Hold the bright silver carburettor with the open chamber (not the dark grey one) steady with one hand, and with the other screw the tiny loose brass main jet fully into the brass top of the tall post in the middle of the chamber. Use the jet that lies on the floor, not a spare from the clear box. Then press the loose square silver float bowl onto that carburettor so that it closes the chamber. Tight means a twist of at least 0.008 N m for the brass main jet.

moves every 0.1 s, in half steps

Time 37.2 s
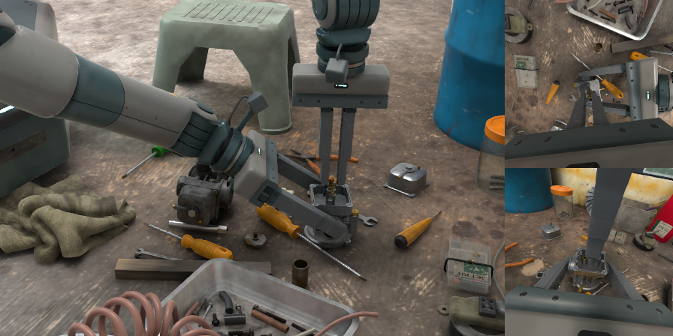C530 R537641457584554500500500400088e425558413 L533626456500600500400500495013e496527526

L500498500499358498500
L498498501500358500500
L498496501500360500500
L500496500500360500500
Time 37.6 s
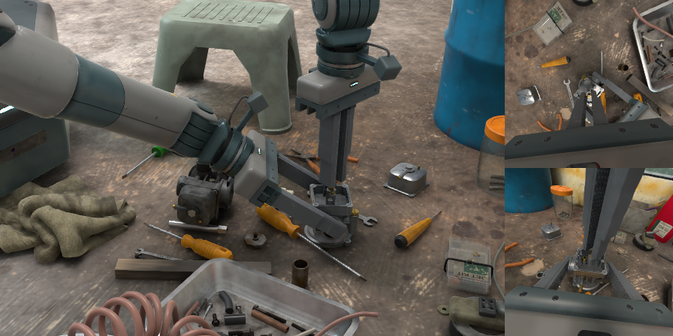C530 R537641457584554500500500400088e425558413 L533627456500600500436500423013e496526526

L500496500500360500500
L500498500499358498500e498492487
L498498501499358498500
L498498501499358498500
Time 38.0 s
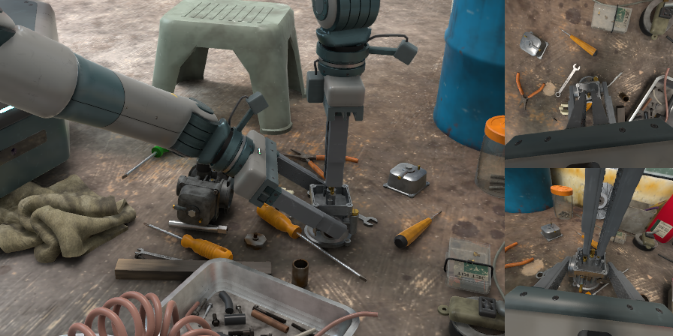C530 R537641457584554500500500400088e425558413 L533626456500600500502500400013e496524525

L498498501498358501500
L500498500498358501500
L500496500500360500500e496488482
L500496500500360500500
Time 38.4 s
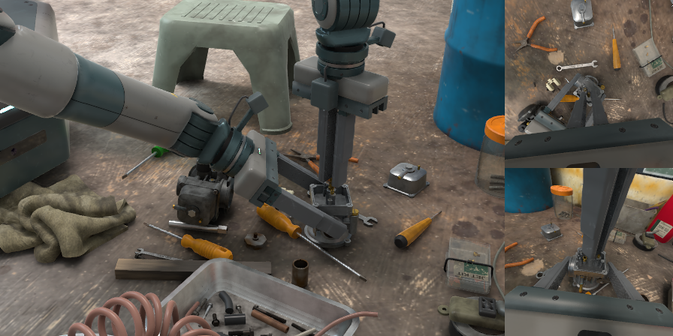C530 R537641457584554500500500400088e425558413 L533627456500600500581500441013e495522524

L500496500500360500500
L500498500500366500500
L498498501500404500500
L498496501500448500500
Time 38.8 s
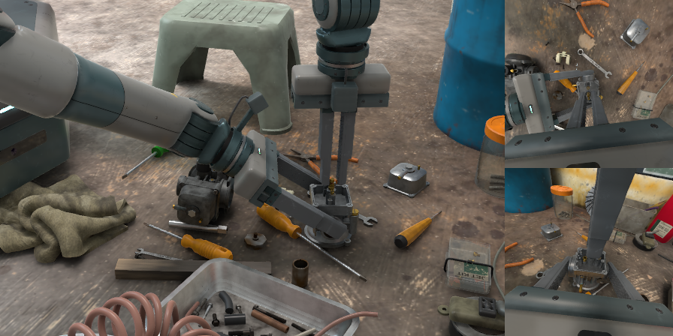C530 R537641457584554500500500400088e425558413 L533626456500600500599500513013e495519522

L498498501
hold
L500498500
hold
L500498500500500500494
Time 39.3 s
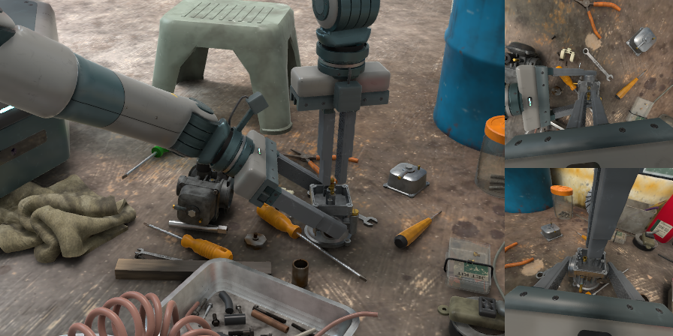C530 R537641457584554500500500400088e425558413 L533626456500600500598500520013e495519522

hold
hold
hold
L500498500500524500500
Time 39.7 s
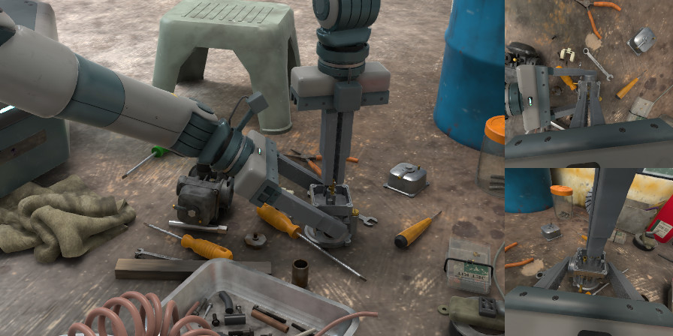C530 R537641457584554500500500400088e425558413 L533626456500600500598500521006e495519522

L500498500500568500500
L500498500500608500500
L500498500499632498500
L500498500501638497500
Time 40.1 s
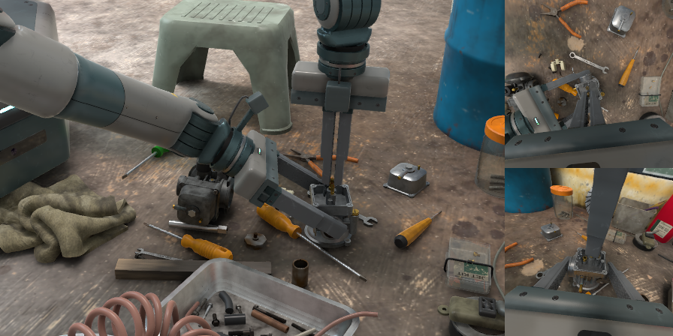C530 R537641457584554500500500400088e425558413 L533626456500600500598500481006e495521523

L500498500501640497500
L500498500502642499500
L500498500500642500500
L500498500500642500500
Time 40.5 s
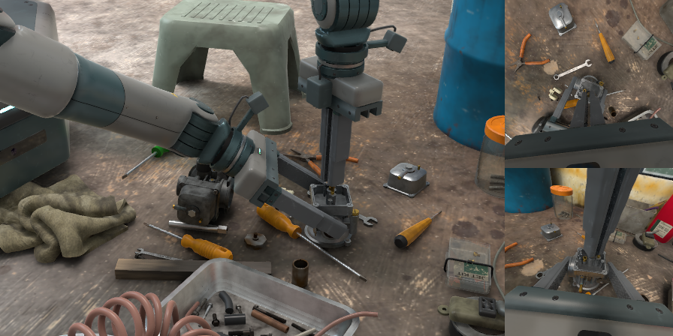C530 R537641457584554500500500400088e425558413 L533626456500600500553500415006e496523524

L500498500500640500500
L500498500500640500500
L500498500500640500500e499510498
L500498500500642500500
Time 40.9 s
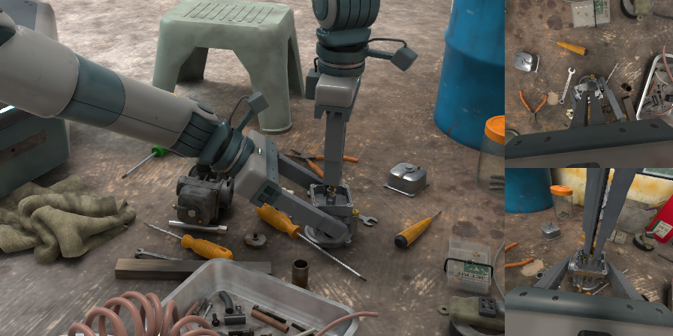C530 R537641457584554500500500400088e425558413 L533626457500600500465500406006e496525525

L500498500499642498500
L500498500499642498500
L500498500500642500500
L500498500502642499500
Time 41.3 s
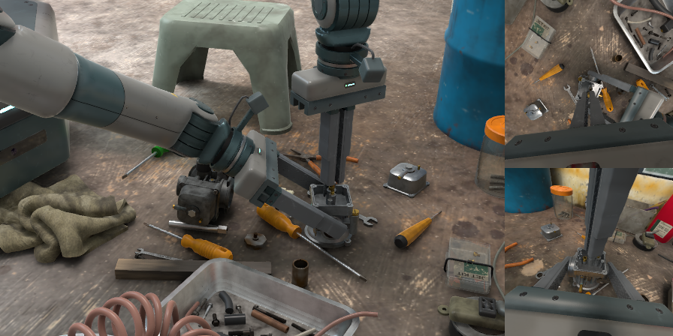C530 R537641457584554500500500400088e425558413 L533626457500600500408500462006e496526526

L500498500502640499500
L499498498500640500500
L499498498500640500500
L499498498500642500500
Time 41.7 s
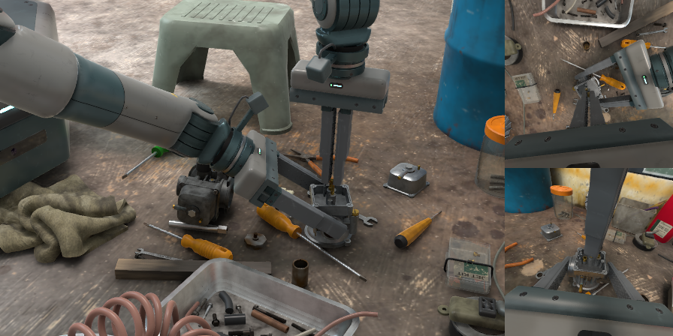C530 R537641457584554500500500400088e425558413 L533627457500600500409500541006e496528527

L500498500500642500500
L500498500500642500500e499508498
L500498500500642500500
L500498500502642499500
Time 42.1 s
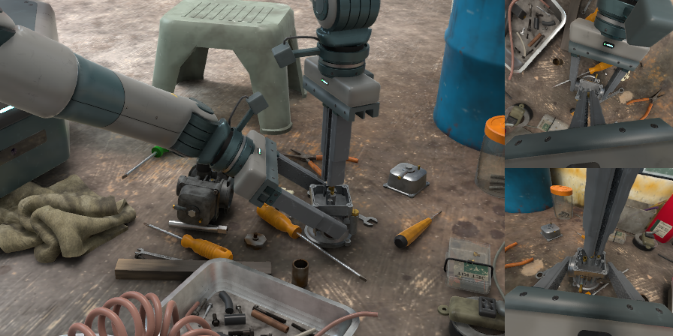C530 R537641457584554500500500400088e425558413 L533627456500600500468500595006e496529527

L500498500502640499500
L500498500502616499500
L500498500500572500500
L500498500500534500507
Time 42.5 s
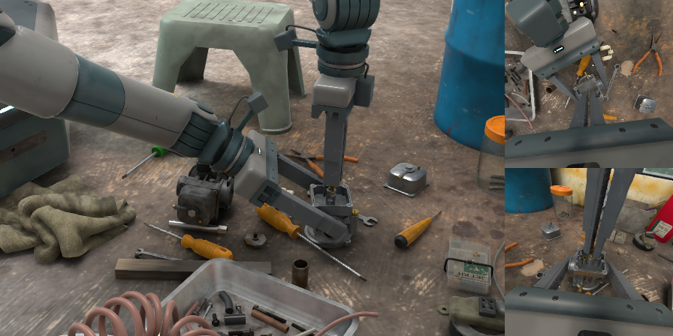C530 R537641457584554500500500400088e425558413 L533627456500600500535500594006e496530527

hold
hold
hold
L498496501499474498500
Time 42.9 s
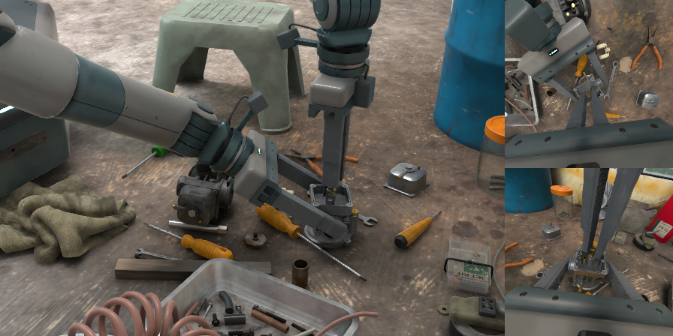C530 R537641457584554500500500400088e425558413 L533627456500600500540500592013e496530527

L498496501499430498500
L500496500499390498500e499494494
L499498498498368501500
L499498498498362501500
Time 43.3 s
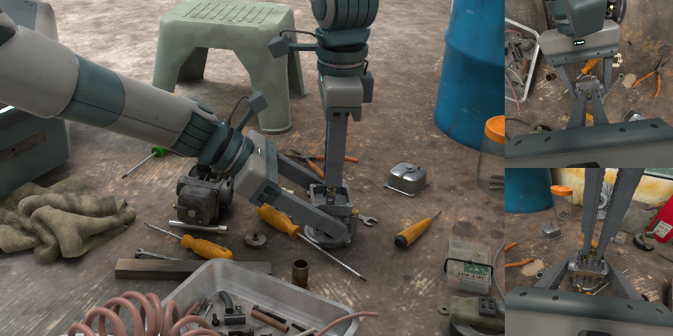C530 R537641457584554500500500400088e425558413 L533626456501600500490500600013e496529527

L498498501498360501500
L498498501500360500500
L500496500500358500500
L500498500500358500500e497494490
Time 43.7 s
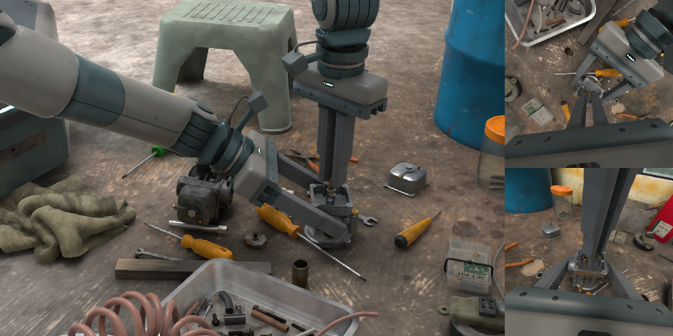C530 R537641457584554500500500400088e425558413 L533627456500600500428500569013e496529527

L500496500499358498500
L500498500499360498500
L500496500497360499500
L498498501498358501500
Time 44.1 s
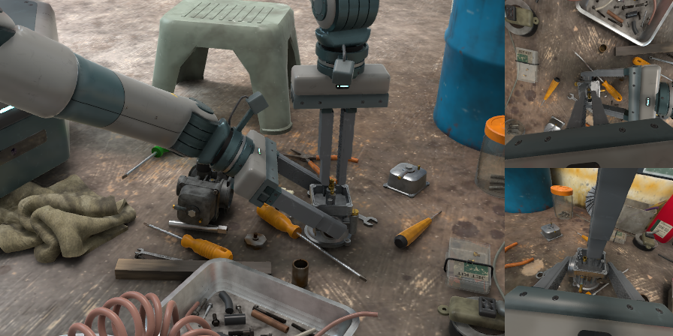C530 R537641457584554500500500400088e425558413 L533627456501600500401501484013e496527526

L498498501498358501500
L498498501500358500500
L500498500500360500500e497492486
L500496500500360500500
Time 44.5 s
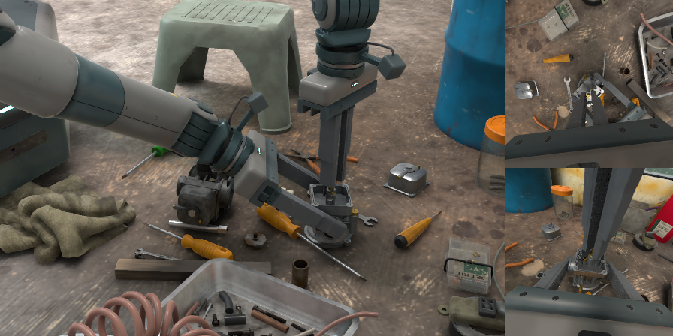C530 R537641457584554500500500400088e425558413 L533627456500600500444500417013e496526526

L500496500500360500500
L500496500499358498500
L498498501500358500500
L498498501500358500500
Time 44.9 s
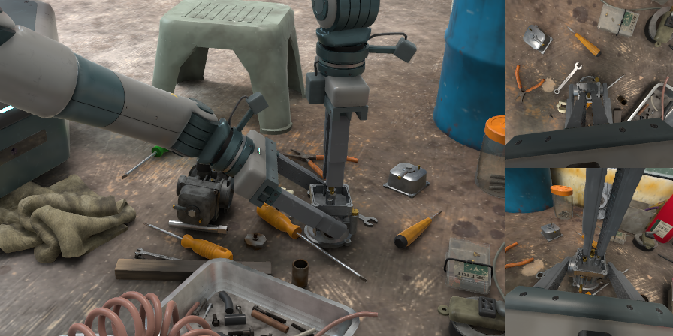C530 R537641457584554500500500400088e425558413 L533626456500600500523500403013e496524525

L500498500500358500500
L500498500499360498500
L500498500499360498500
L498496501500360500500e496486487
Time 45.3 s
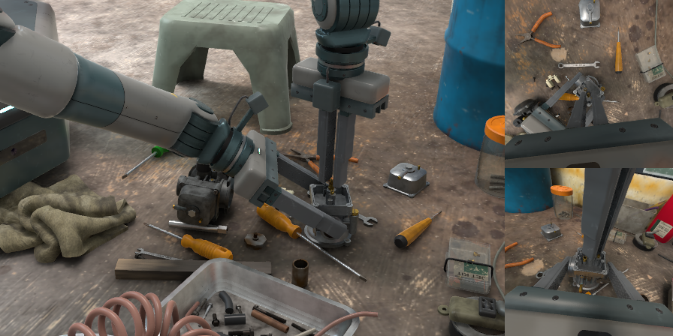C530 R537641457584554500500500400088e425558413 L533627456501600500586499450013e495522524

L500496500498358501500
L500496500498382501500
L500498500500426500500
hold
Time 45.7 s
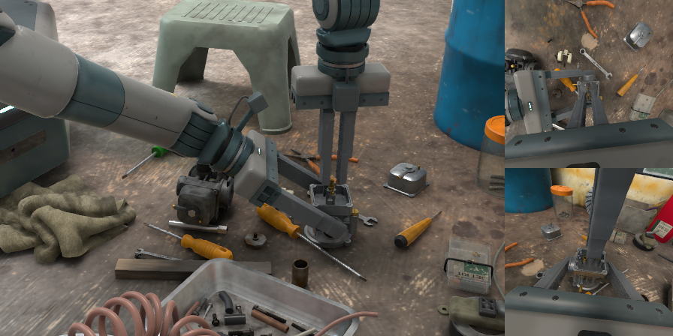C530 R537641457584554500500500400088e425558413 L533627456500600500599500513013e495520522

hold
hold
L498498501
L498498501500500500494
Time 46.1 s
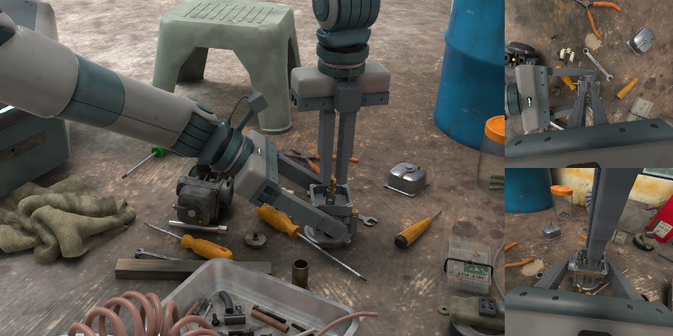C530 R537641457584554500500500400088e425558413 L533627456500600500598500521013e495520522

hold
hold
hold
L500496500500508500500
L500496500500546500500
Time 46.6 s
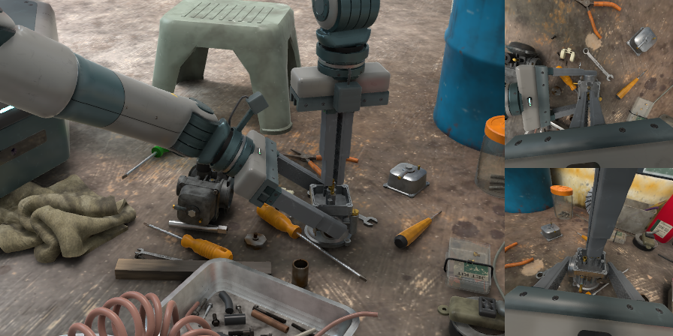C530 R537641457584554500500500400088e425558413 L533627456500600500598500520006e495520522

L500498500500590500500
L500498500500622500500
L500498500501636497500
L500498500501640497500
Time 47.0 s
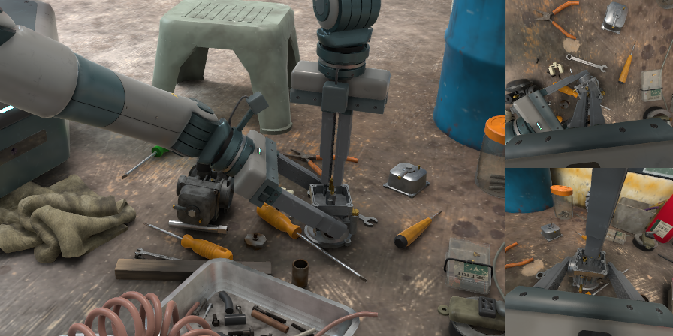C530 R537641457584554500500500400088e425558413 L533627456500600500592500462006e495522523

L500498500499642498500
L500498500500640500500
L500496500500640500500
L500496500502640499500
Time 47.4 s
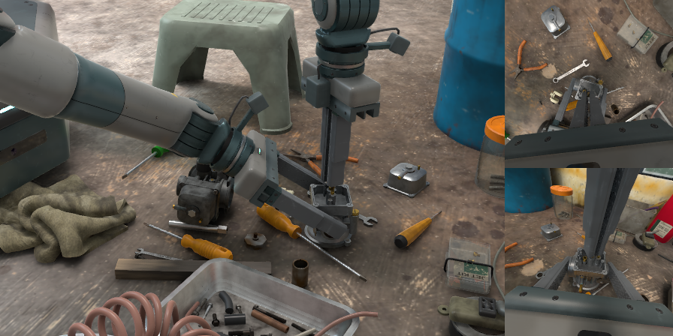C530 R537641457584554500500500400088e425558413 L533627456500600500535500407006e496524525

L500496500502642499500
L500498500502642499500e498510496
L500496500500642500500
L500496500500642500500
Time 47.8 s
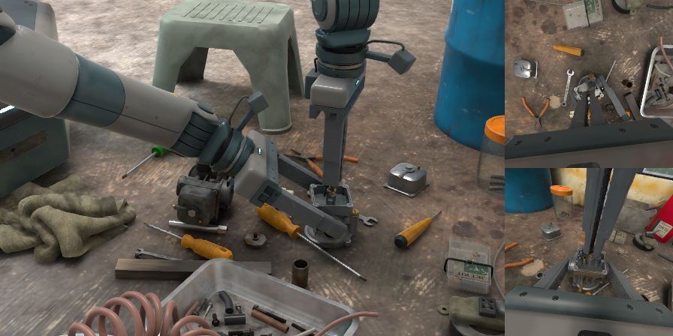C530 R537641457584554500500500400088e425558413 L533627457500600500456501410006e496525525

L500496500500642500500
L500496500500640500500
L500496500500640500500
L500496500500640500500
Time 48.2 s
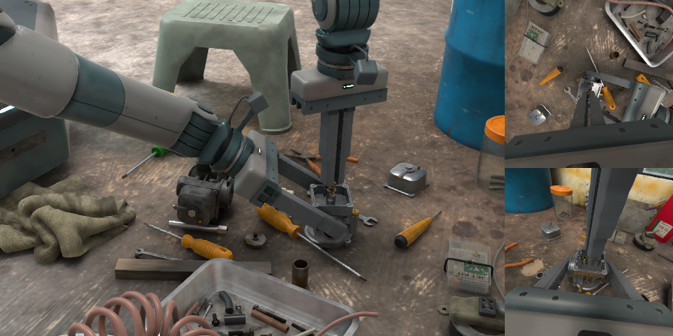C530 R537641457584554500500500400088e425558413 L533627457500600500404500471006e496527526

L500496500500642500500
L500496500500642500500
L499496498500642500500
L499496498502642499500e497504495
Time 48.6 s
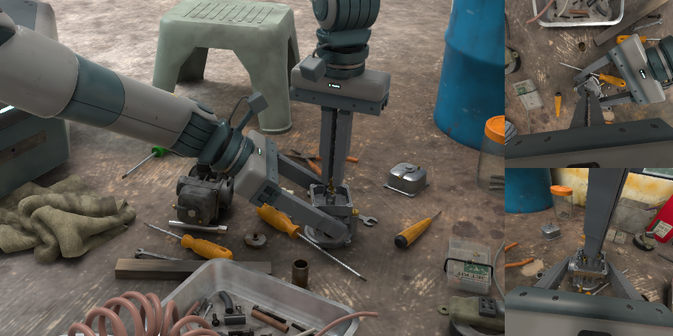C530 R537641457584554500500500400088e425558413 L533627457500600500414500550006e496529527

L499498498502642499500
L499498498500640500500
L500498500500640500500
L500498500500640500500
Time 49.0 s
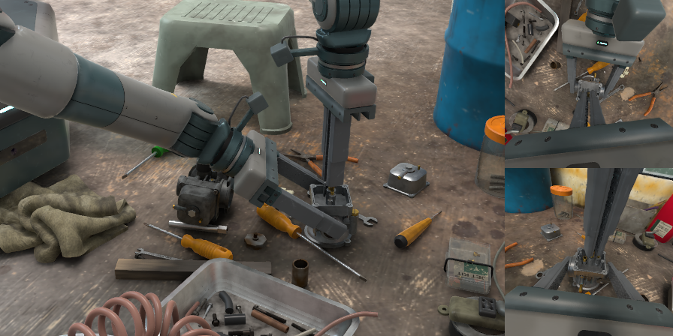C530 R537641457584554500500500400088e425558413 L533627456500600500468500595006e496529527

L500498500500634500500
L500496500500596500500
L500496500500552500507
hold
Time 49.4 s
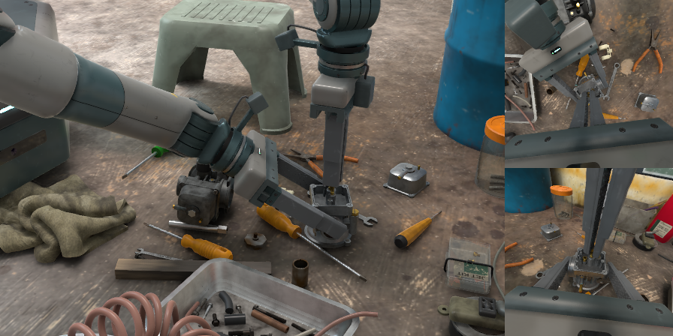C530 R537641457584554500500500400088e425558413 L533627456500600500537500593012e496531527

hold
hold
L498498501499492498500
L498498501499454498500
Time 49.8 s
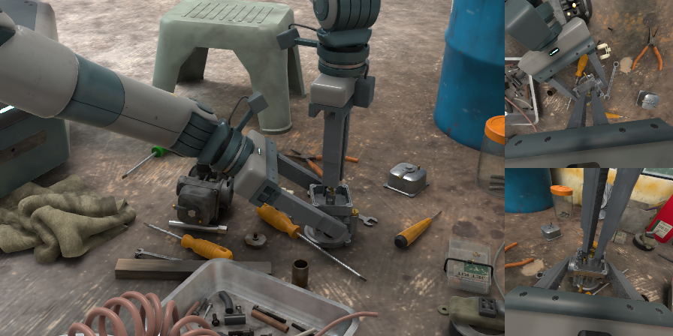C530 R537641457584554500500500400088e425558413 L533627456500600500538500592013e496530527

L498498501500412500500
L500498500500378500500e498496487
L500498500500364500500
L500498500500360500500
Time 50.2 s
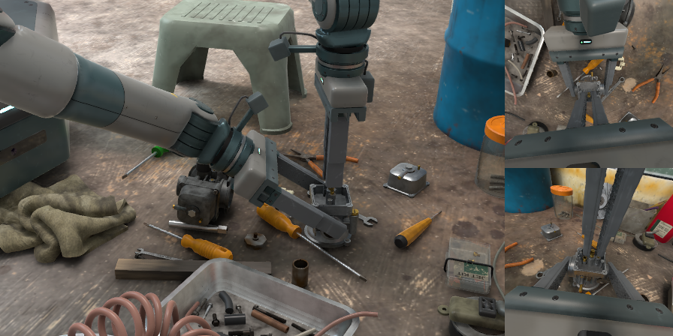C530 R537641457584554500500500400088e425558413 L533627456500600500491500600013e496529527

L498498501500358500500
L498498501498358501500
L500496500499358498500
L500498500499360498500
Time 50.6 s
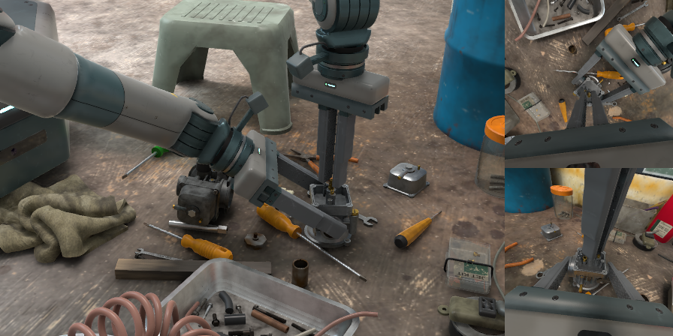C530 R537641457584554500500500400088e425558413 L533627457500600500415500553013e496529527

L500498500500360500500e497492490
L500498500498360501500
L500496500497358499500
L500496500499358498500
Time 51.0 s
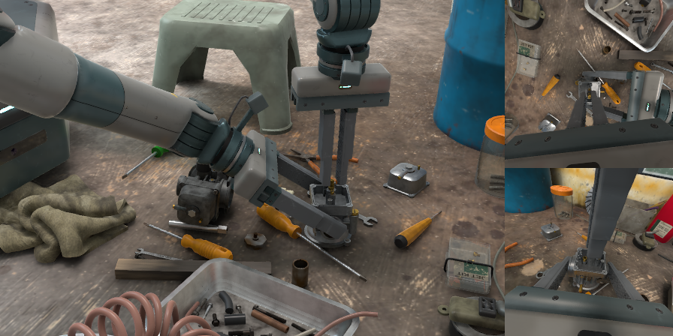C530 R537641457584554500500500400088e425558413 L533627456500600500403500474013e496527526

L498498501500358500500
L498498501500358500500
L500498500500360500500
L500496500500360500500
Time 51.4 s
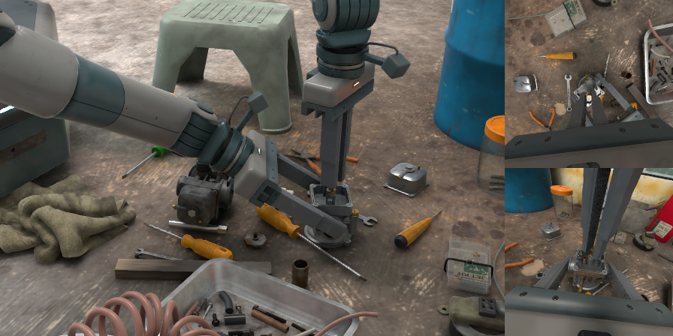C530 R537641457584554500500500400088e425558413 L533627457500600500453500412013e496526525

L499496498499360498500
L497496499499358498500e498490492
L498498501499358498500
L500498500498358501500
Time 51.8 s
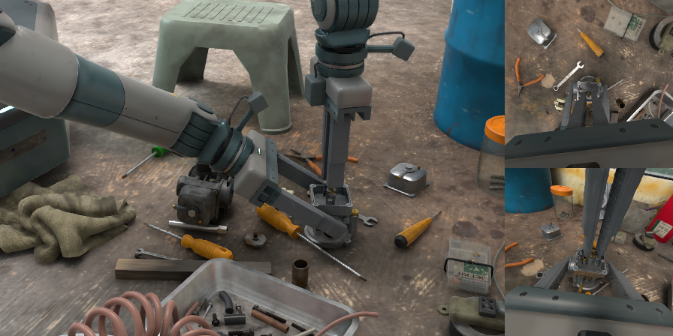C530 R537641457584554500500500400088e425558413 L533627456501600500532500405013e496524525

L500498500498358501500
L500496500500360500500e496492487
L498496501500360500500
L500496500500360500500
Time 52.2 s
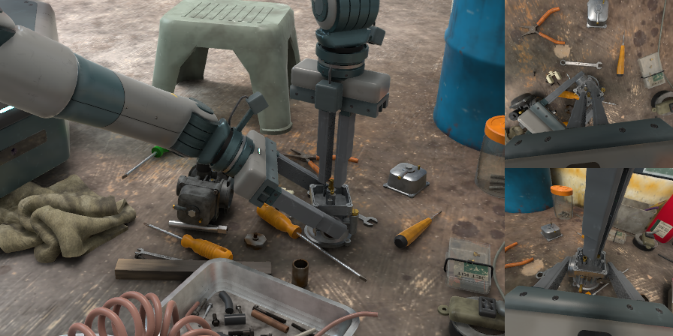C530 R537641457584554500500500400088e425558413 L533627456500600500591500459013e495522523

L500498500500366500500
L500498500500404500500
L498498501500448500500
hold
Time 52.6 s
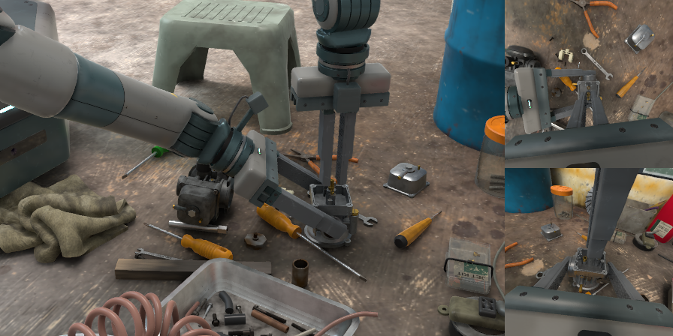C530 R537641457584554500500500400088e425558413 L533627456500600500599500516013e495521522

hold
hold
hold
hold
L499498503500500500494
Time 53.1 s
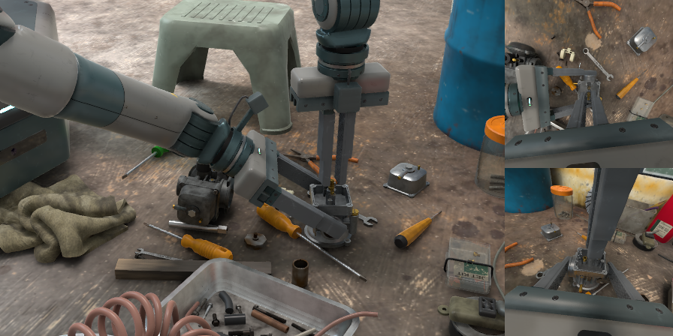C530 R537641457584554500500500400088e425558413 L533627456500600500598500520013e495521522

hold
hold
L498498501
L498498501500508500500
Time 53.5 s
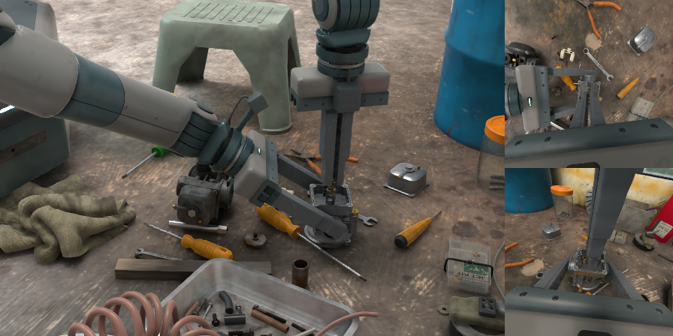C530 R537641457584554500500500400088e425558413 L533627456500600500598500520006e495521523

L498498501500544500500
L498498501502588499500
L498498501502622499500
L498498501502636499500
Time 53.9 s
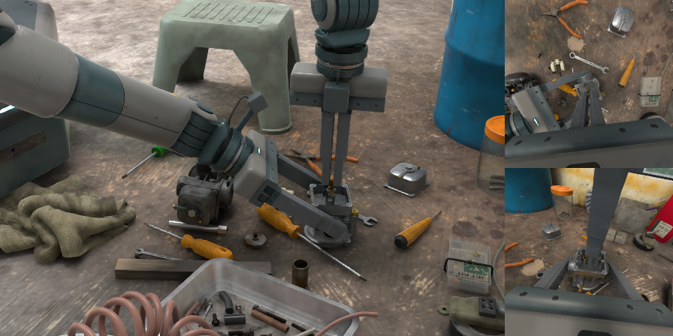C530 R537641457584554500500500400088e425558413 L533627457500600500596500471006e495522523

L500498500500638500500e500514504
L500498500500640500500
L500498500500640500500
L501498502502640499500
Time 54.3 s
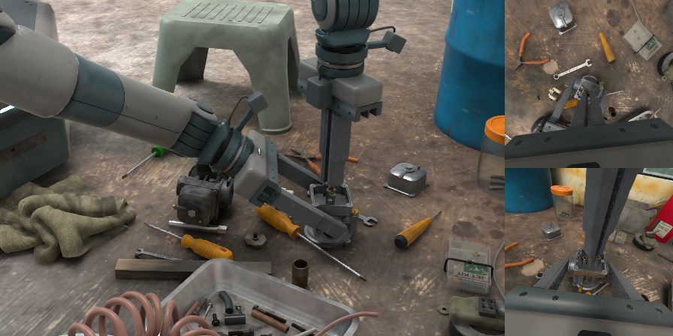C530 R537641457584554500500500400088e425558413 L533627457500600500545500411006e496523524

L501498502502640499500
L500498500502640499500
L498498501500640500500
L500498500500640500500
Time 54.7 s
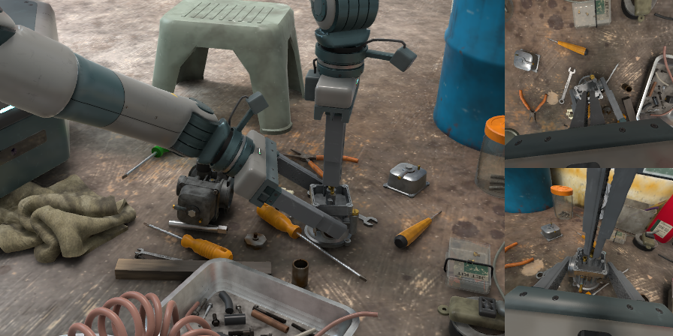C530 R537641457584554500500500400088e425558413 L533627457500600500467500406006e496525525

L500498500500640500500
L500498500502640499500
L498498501502640499500e499508498
L498498501502640499500
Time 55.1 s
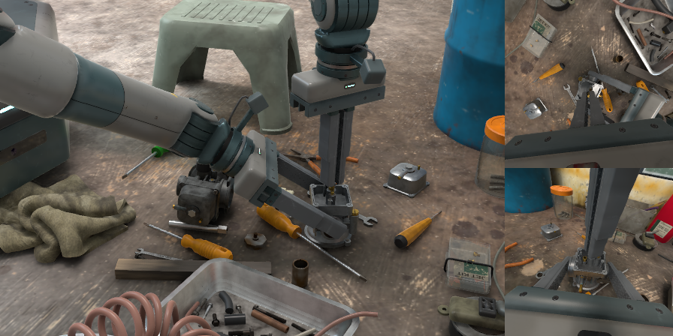C530 R537641457584554500500500400088e425558413 L533627457501600500409501459006e496527526

L498498501500640500500
L500498500500640500500
L500498500500642500500
L500498500502642499500
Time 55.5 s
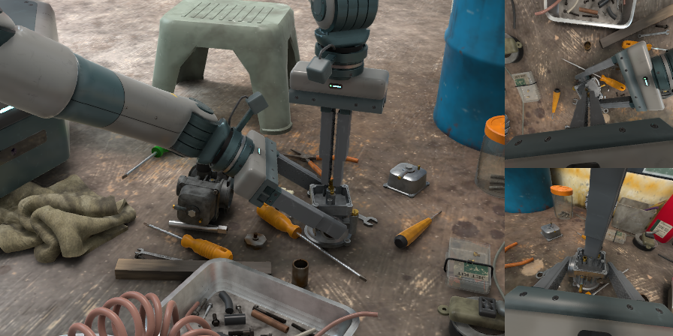C530 R537641457584554500500500400088e425558413 L533627457501600500408501539006e496528527

L500498500502640499500
L498498501502640499500
L498498501503640501500
L498498501503640501500e496506497
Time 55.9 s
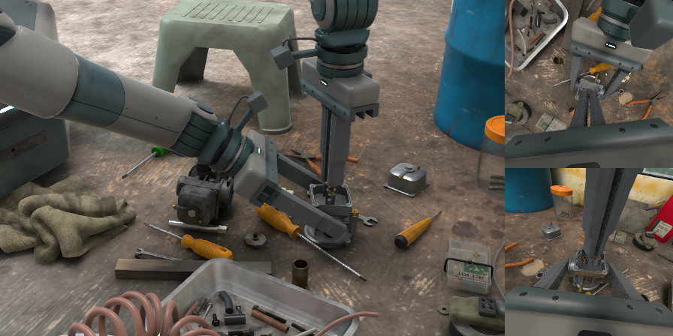C530 R537641457584554500500500400088e425558413 L533627457501600500465500594006e496530528

L498498501502640499500
L500498500500634500500
L500498500500596500500
L500498500500552500507
